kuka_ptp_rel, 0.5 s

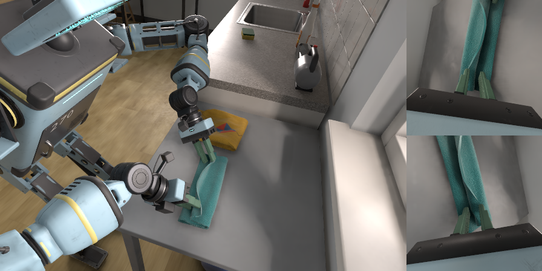R joints 116 49 -94 121 -133 53 -12, 560 -125 832, 59 37 -72, 78 -1 63, 22. L joints 132 34 -113 119 -136 50 9, 552 55 833, 58 -37 -72, -78 0 -63, 22. Torso joints 315. Base. Camera 662 -496 1437, -18 72 -67, 95 31 8

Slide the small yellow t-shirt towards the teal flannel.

R: PTP_REL {A1 3.80, A2 -0.87, A3 0.01, A4 -2.49, A5 17.34, A6 2.72, A7 -5.54}
R: GRIP(25.0)
L: PTP_REL {A1 4.46, A2 -0.73, A3 -1.15, A4 -2.36, A5 19.85, A6 -3.17, A7 -8.15}
L: GRIP(25.1)
SET_torso({t1 1.8})
